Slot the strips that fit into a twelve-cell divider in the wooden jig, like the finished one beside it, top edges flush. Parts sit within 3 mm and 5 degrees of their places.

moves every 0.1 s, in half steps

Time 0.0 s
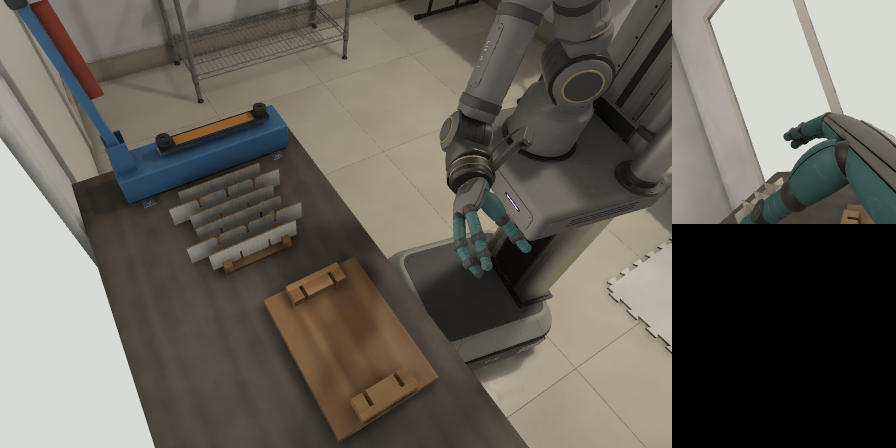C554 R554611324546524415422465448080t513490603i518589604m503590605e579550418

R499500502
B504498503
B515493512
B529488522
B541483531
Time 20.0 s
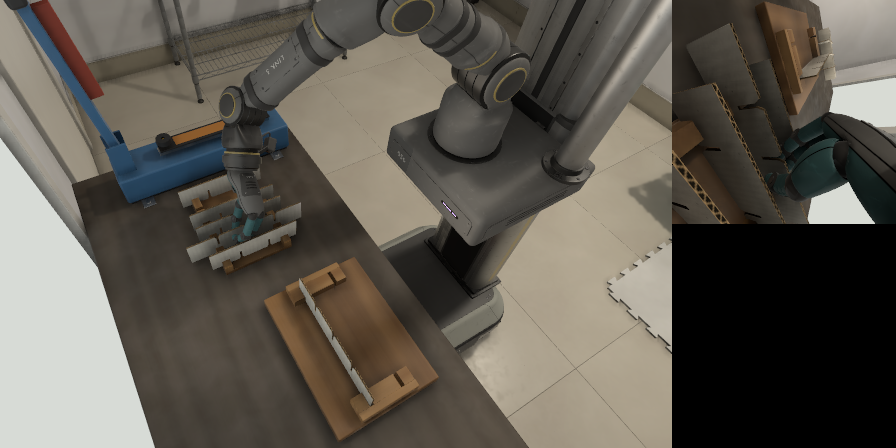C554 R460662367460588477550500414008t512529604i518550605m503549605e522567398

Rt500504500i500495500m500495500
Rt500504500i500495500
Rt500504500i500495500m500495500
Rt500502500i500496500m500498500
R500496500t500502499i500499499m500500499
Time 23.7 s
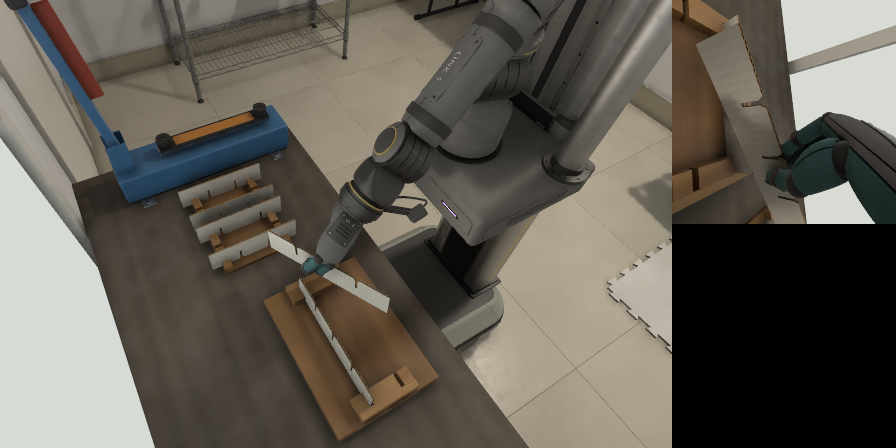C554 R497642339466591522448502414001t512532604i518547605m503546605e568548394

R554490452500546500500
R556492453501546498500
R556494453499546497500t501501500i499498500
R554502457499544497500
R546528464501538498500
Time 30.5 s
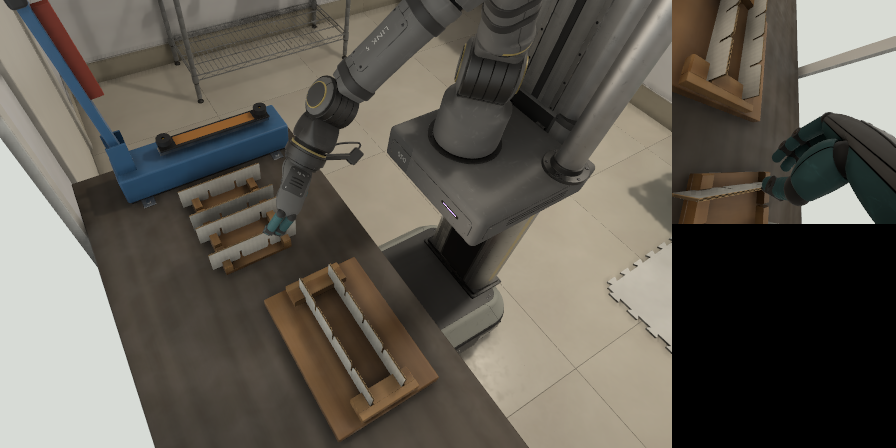C554 R479647361461592507479499402017t512525604i517554605m503554605e555549396

R423504588502452494500
R424504586502450494500
R424502586502450497500
R423502585501450496500
R424502584501450496500
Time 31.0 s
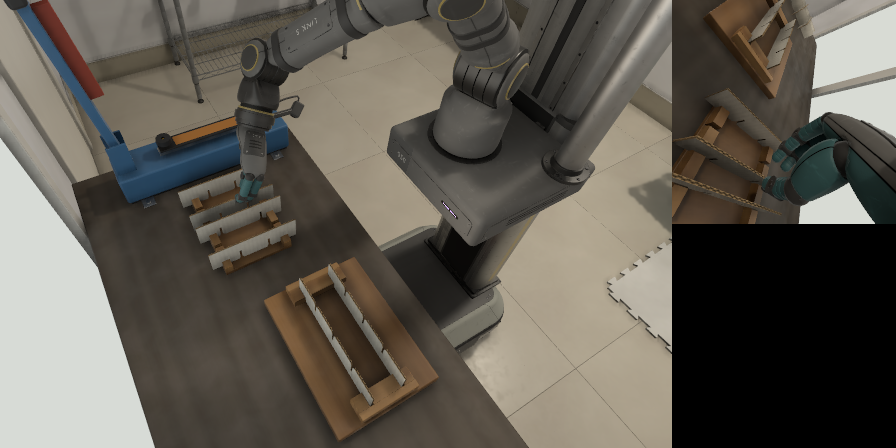C554 R461647380464593494519501402017t512525604i517554605m503554605e536559392

R424504584501450496500
R426510580501452496500
R432518575499456497500
R450530556499468497500
R468536536500480500500
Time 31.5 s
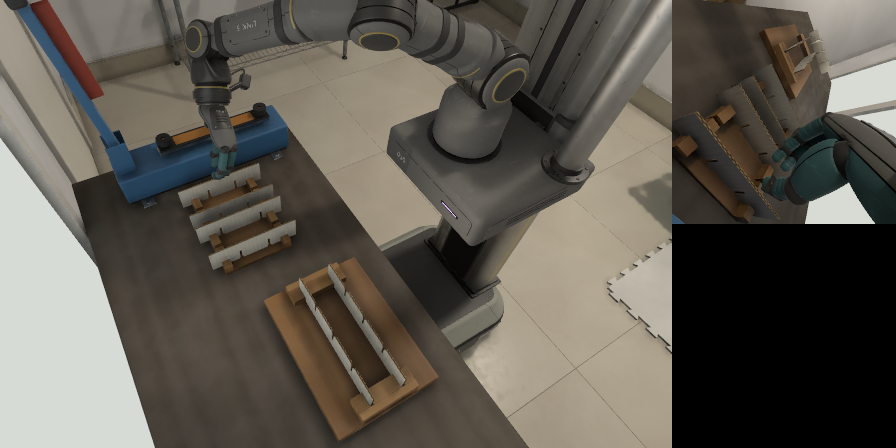C554 R449650394470594484546500411017t512525604i517554605m503554605e516575399

R484528516500490500500
hold
hold
hold
R500500500
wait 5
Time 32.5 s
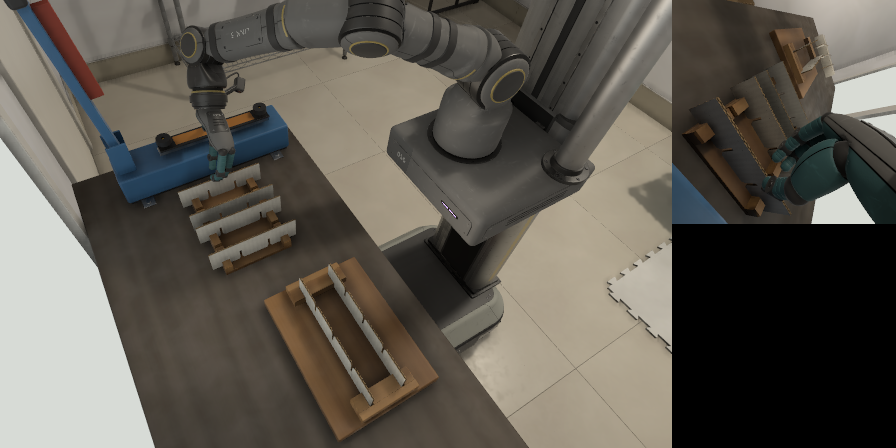C554 R447654396471594483550500414017t512525604i517554605m503554605e513579401

R500508500
R500520500
R500530500
R500534500
R501532498
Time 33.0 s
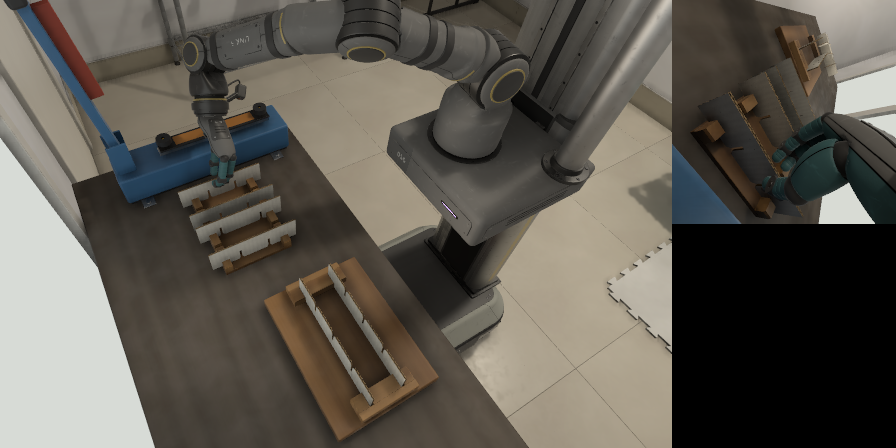C554 R447659396471594483550500413017t512525604i517554605m503554605e512581401

R501528498
R500520500
hold
hold
Rt500503500i501497500m500498500
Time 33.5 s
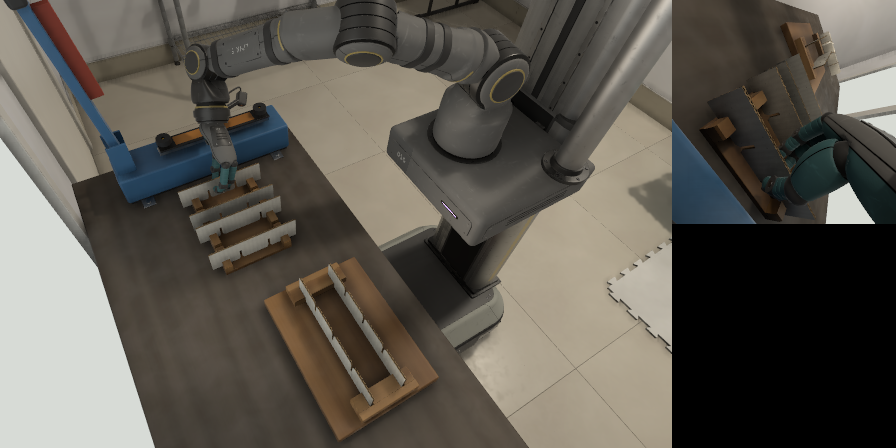C554 R447662396471594483550500414017t512525604i517554605m503554605e511583401

Rt500505500i501495500m500496500
Ri500494500m500495500
Rt500505500i500494500m500495500
Rt500504500i500494500m500495500
Rt500504500i500494500m500495500
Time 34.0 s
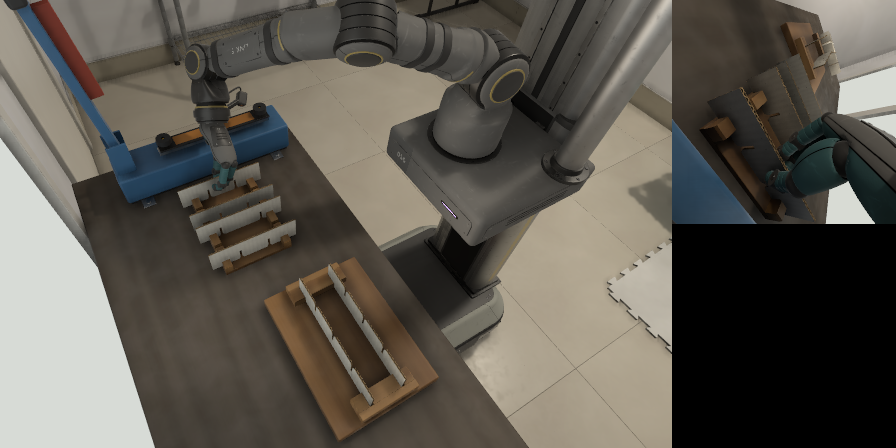C554 R447662396471594483550500414002t512531605i518546606m503547605e511583401

Rt500505500i500495499m500495500
Rt500501500i500497499m501500500
R500498500t500502499i499497499
R500486500
R500470500
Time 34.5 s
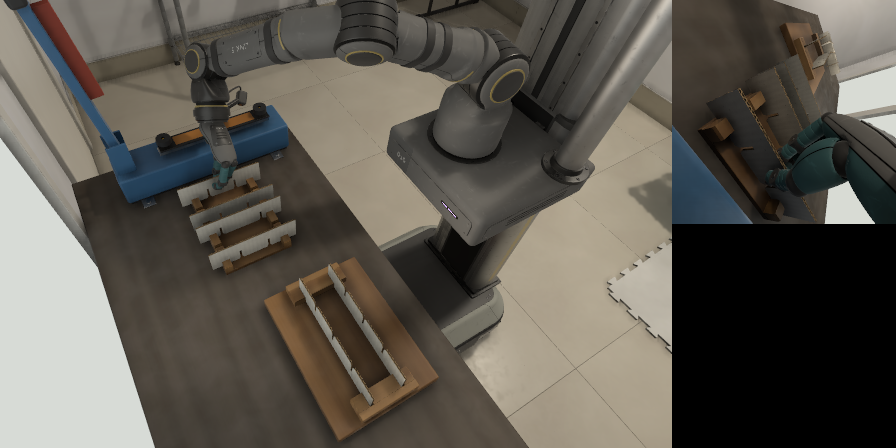C554 R447661396470594483550500413001t512532605i518545606m504546605e511583401

R500446500i500497499
R500428500
R500422500
R500428500
R500450500
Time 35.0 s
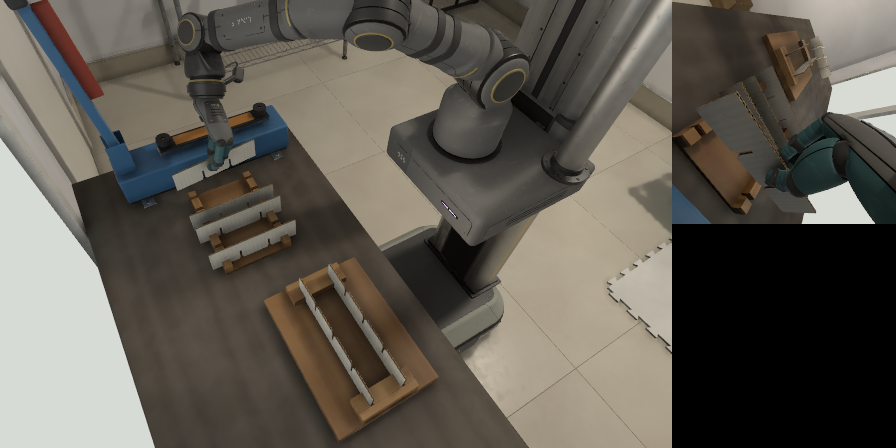C554 R447648396470594483550500414001t512532605i518544606m504546605e514577401

hold
R500490500
hold
hold
hold
R515500481
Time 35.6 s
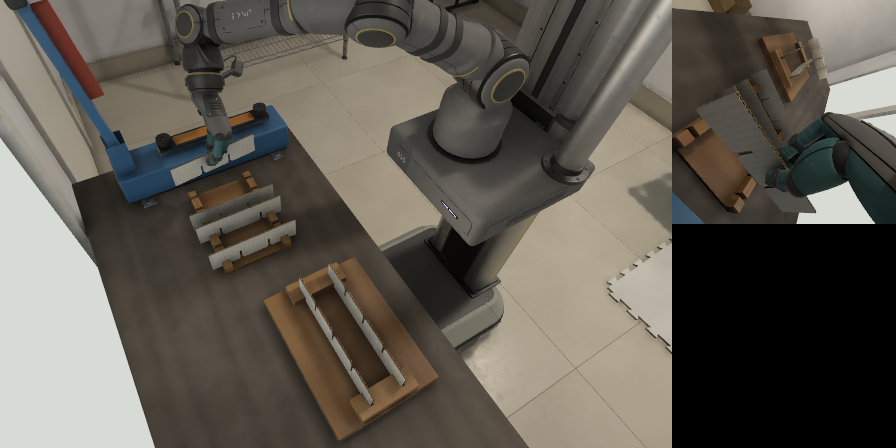C554 R447645396471594483550500414001t512532605i518544606m504546605e515575401

R531498461498502499500
R553496432e545462455
R567496412498502499500
R578496399498502499500
R585496393497504498500
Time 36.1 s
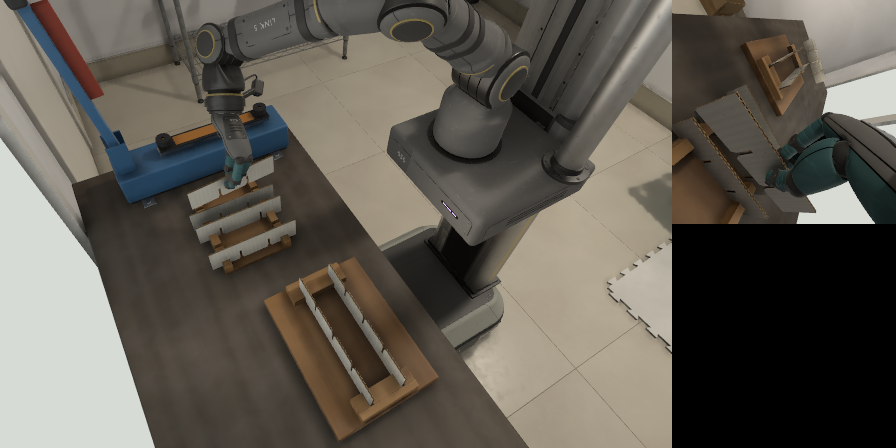C554 R459644380470594482549499413001t512532605i518544606m504546605e524568393

R587496393497504498500
R587496393497504498500
R587496390497502498500
R587496390497502498500
R587496390497502498500
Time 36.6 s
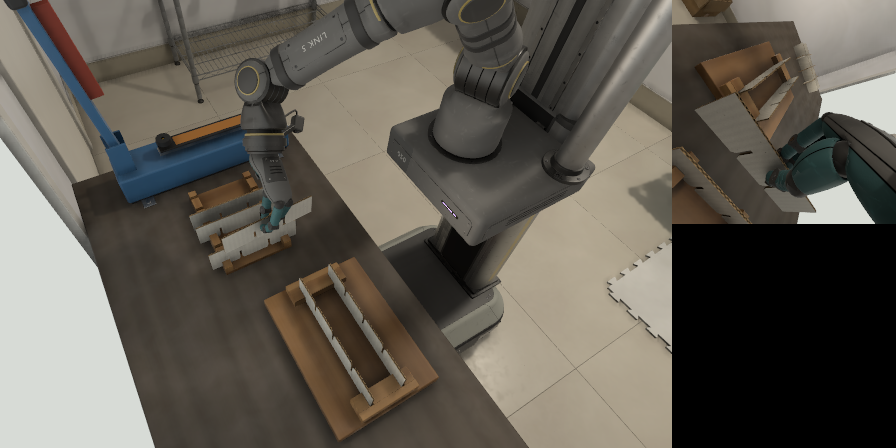C554 R477644357471594481546496411001t512532605i518544606m504546605e540558389

R586496391497504498500
R586496391497504498500
R586496391497504498500t502502499i500499499m500499499e555484494
R586496391
R587496390497502498500
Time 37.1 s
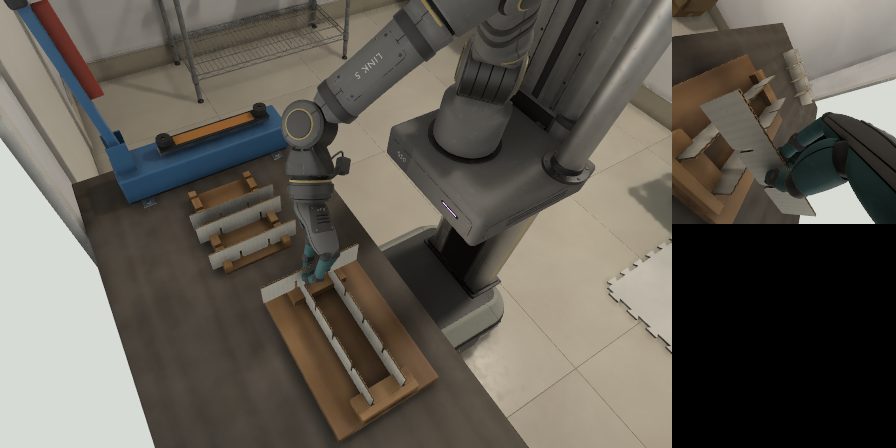C554 R495643333471594480544494410001t513532604i518544605m504546605e552553388

R587494390497502498500
R586494391497504498500
R582496396496504499500
R577500405
R557512430497502498500
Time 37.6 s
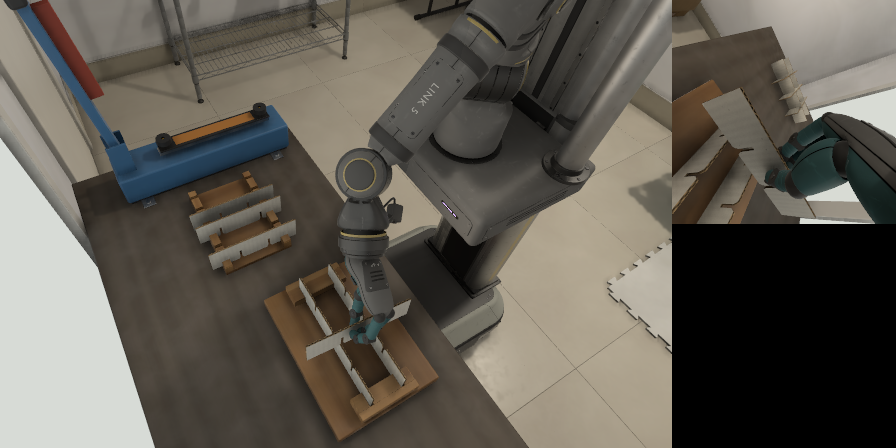C554 R512643312472594479542492409001t513532604i518545605m504546605e559553385

R536520454
R516520480
Rt500502500
R501504498
hold
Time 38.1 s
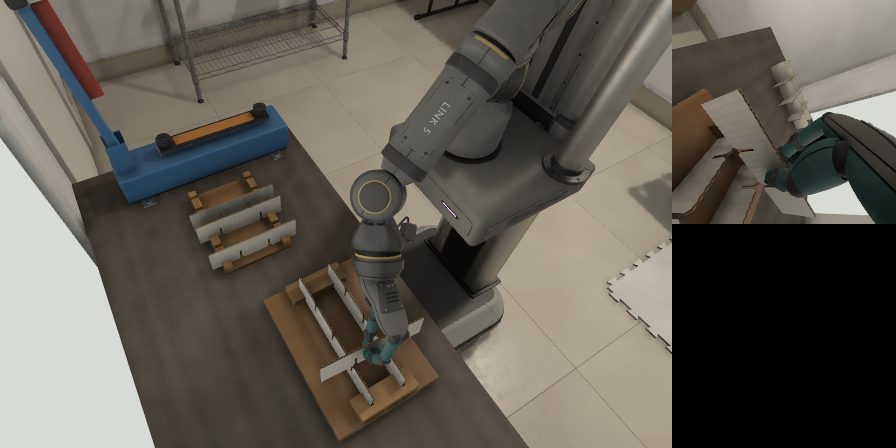C554 R516646307473594478541491409001t513532605i518545605m504546605e560555382

hold
hold
hold
hold
R498498503
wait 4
R497500501503498502500
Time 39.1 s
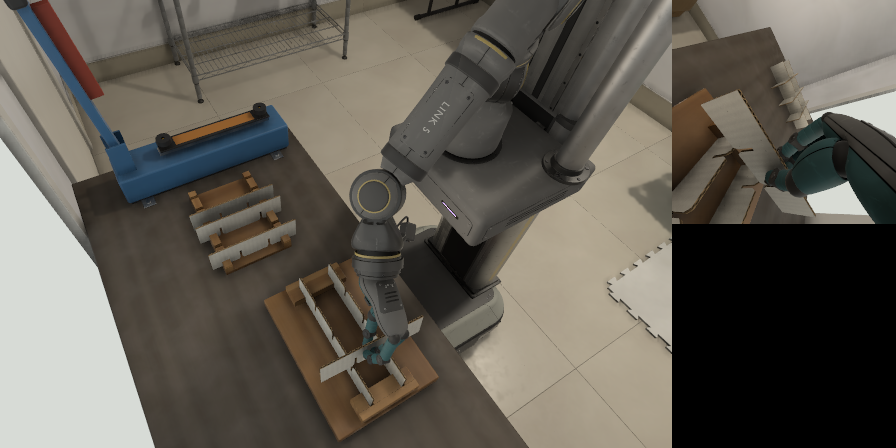C554 R516646307473594478541491409001t513532605i518545605m504546605e560555382

R497502501507496504500
R497504501510494507500
R498506499510494507500
R498510499508494506500
R497516501
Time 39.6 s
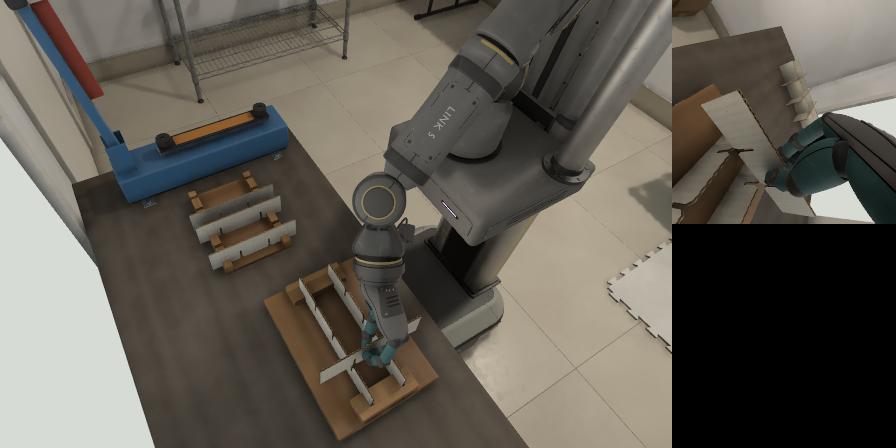C554 R515647307470594483545498411001t513532605i518545605m504546605e561556381

R499524502
R499530502
R499538502
R499546502
R500546500e496524473
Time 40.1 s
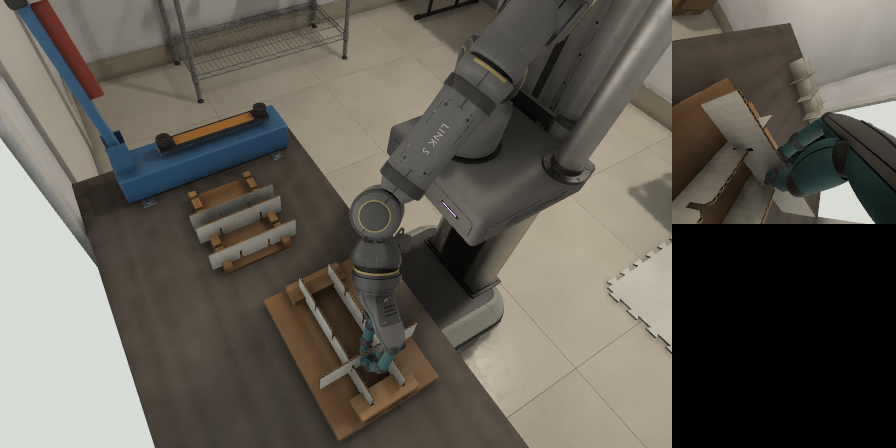C554 R515654307469594483546499411001t513532605i518545605m504546605e559559378

R499542502
R499528502
hold
hold
hold
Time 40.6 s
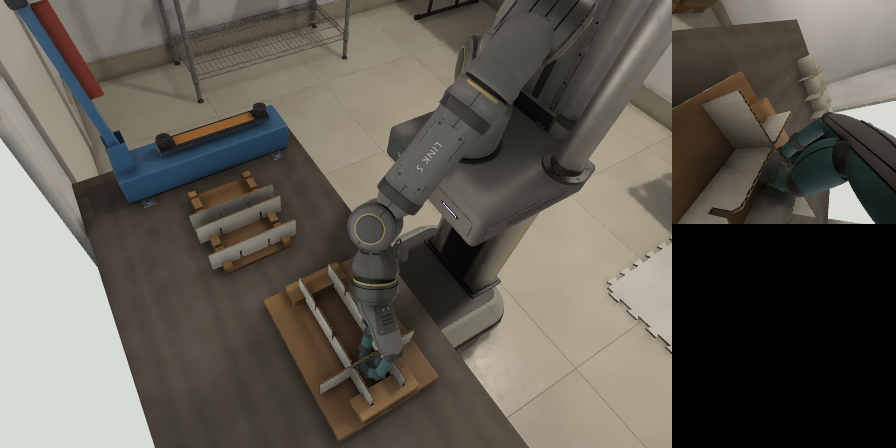C554 R516659307469594483546499411001t513532605i518544605m504546605e559562375

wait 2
Rt500502499
Rt500501500i500499500
Rt500499500i500501500m500501500
Rt500498500i500502500m500502500
Rt500498500i500502500m500503500
Rt500497500i500503500m500503500
Rt500494500i500508500m500506500
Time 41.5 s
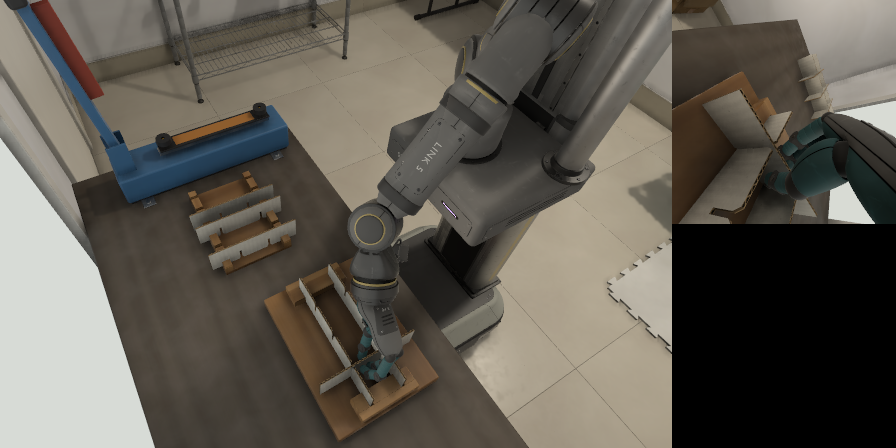C554 R516660307469594483546499411006t512529605i518547605m504549605e559562374

hold
Rm500504501
hold
R497496501
R497482501
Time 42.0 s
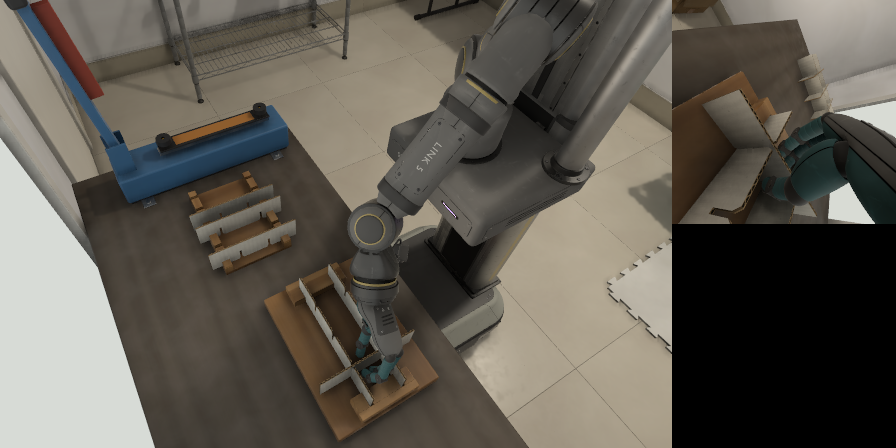C554 R516660307469594483546499411017t512524605i518554605m504554605e559562375

R499462502
R494442508
R486430517499500502500
R461442546
R438464577499498504500
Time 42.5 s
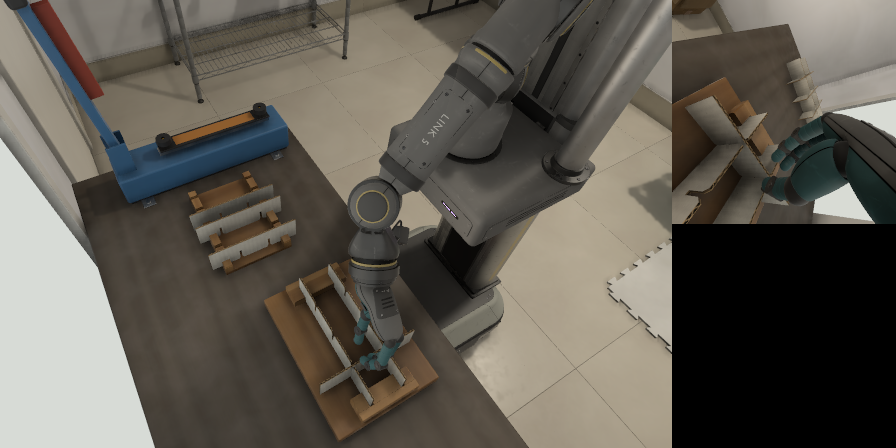C554 R514650309469593483546499411017t512524605i518554605m504554605e560556381

R420484600499498504500
R413496607498498503500
R410500611498498503500
R412502612497498505500
R410500611498498506500e461506507
